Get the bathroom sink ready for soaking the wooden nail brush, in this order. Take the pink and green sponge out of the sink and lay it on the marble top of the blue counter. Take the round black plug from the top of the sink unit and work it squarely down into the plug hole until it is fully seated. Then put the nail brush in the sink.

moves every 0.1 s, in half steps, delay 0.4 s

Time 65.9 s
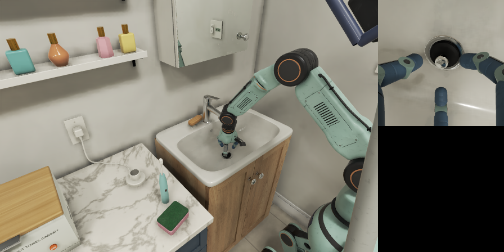C533 R544682468507597524403512481055t500465647i531518647m470518647e580556414

R457418483499516512500
R448420497499516512500
R440424510499516512500
R435432524499516512500
R432444534501516512500
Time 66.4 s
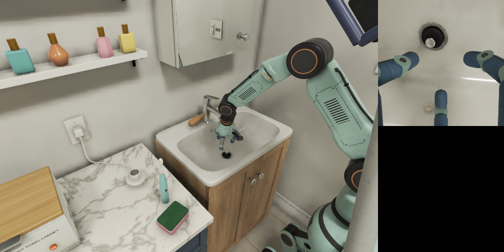C533 R537665462502597525400504492062t500461646i534520647m467519647e585547406

R429456546501516514500
R429468552501516514500
R435484558501516512500
R441496558501514510500
R457502547500510508500
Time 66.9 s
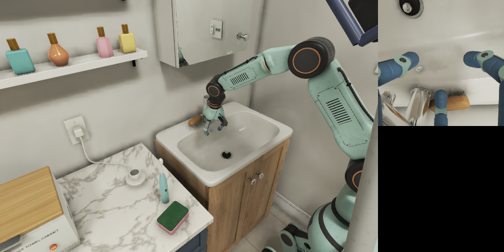C533 R520647468495597525401493507062t500461646i534520647m467519647e584546404

R472502532500506506500
R487500517
hold
R500500500502500502500
hold
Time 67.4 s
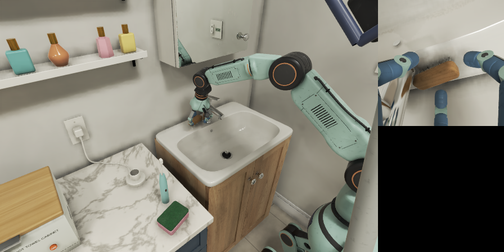C533 R505644481489596525403484520062t500461646i534520647m467519647e576558412

hold
R495504508496500496500
R489506517492498493500
R484514525487496491500
R482516531485496489500
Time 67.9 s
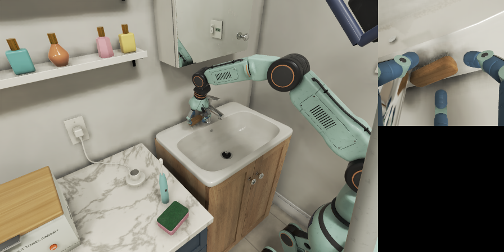C533 R504644483488596526404482520062t500461646i534520647m467519647e575560413

R484518527485496489500
R489522519489498491500
R495526510494498494500
R496528506
R498526504
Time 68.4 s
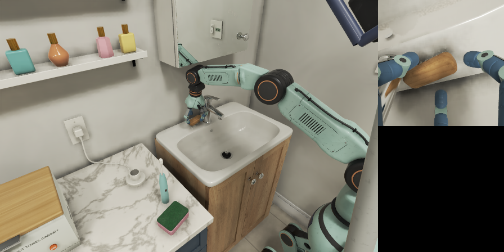C533 R500646488495599516402492519062t500461646i534520647m467519647e568574419

R500524502
R500514500
R500504500
hold
hold
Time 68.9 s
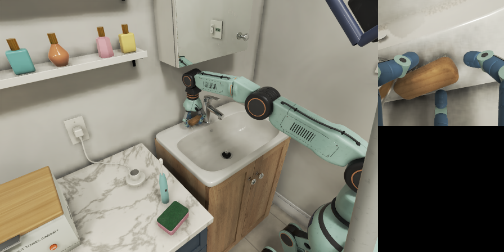C533 R499653490499599511402497518062t500461646i534520647m467519647e564592424

Rt500512500i489494500m510494500
hold
Rt500512500i489494500m510494500
Rt500502499i497498499m503498499
Rt500505498i493496497m508495497
Rt500510496i488493494m514491494
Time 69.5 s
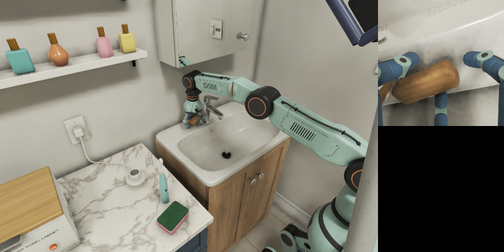C533 R499655490499599512402497518058t500463647i533519647m468519647e564592424

Rt500513495i485492493m516490493
Rt500513495i488493494
R498496498i490493496m512490494
R496486494m512489494
R495480484
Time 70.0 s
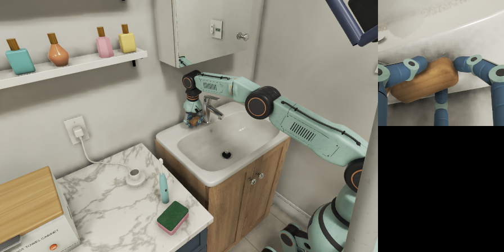C533 R499655490499599512402497518037t500472646i522513645m477514646e564592424

R496478472
R496480470i492495496m511488493
R496486474
R497494482
Rt500513495i493495497m511487494
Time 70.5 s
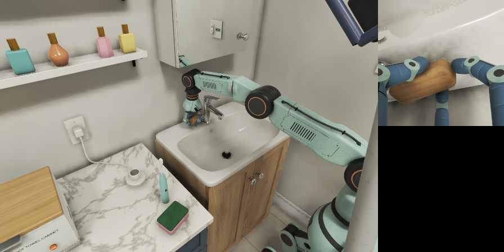C533 R498652489499599512402496518034t500473646i519511645m478514646e564590423

hold
R500500500
hold
R508498494
R519496481i494494497m511486493
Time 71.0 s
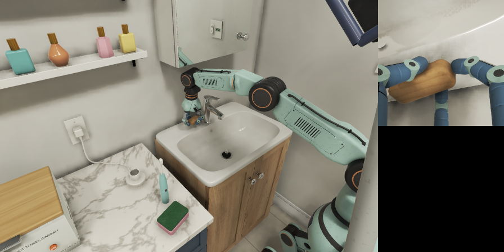C533 R498649483499599512402496518034t500473646i519511644m477514645e565581420

R534494464
R553496443502500498500
R562508430
R559526424500500496500t500513495i495495498
R549550425
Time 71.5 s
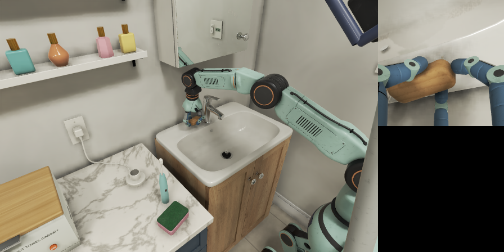C533 R499649481499599512402497518034t500473646i519511644m477513645e566576418

R536568430500500494500
R524580438
R519588443500500496500
R515590453
R508590469500502496500i496496498m511485493
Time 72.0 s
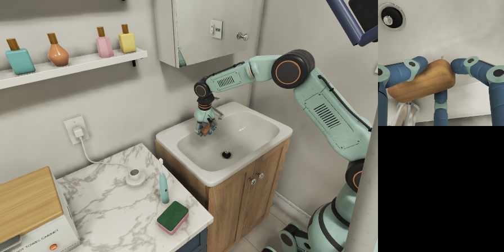C533 R514654463500599513402498518035t500473646i519511645m477513645e576555408

R503578486
R502560496
R502542500
R500534500
R500524500i497496499
